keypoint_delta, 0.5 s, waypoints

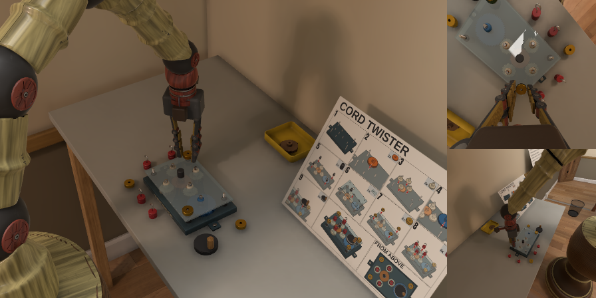R -101 965 1164, 1 100 0, -98 1 21, 27. Base. Camera 1034, -1 64 77, 100 1 0

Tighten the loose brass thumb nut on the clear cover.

R501501499494499542502499460 B500500500
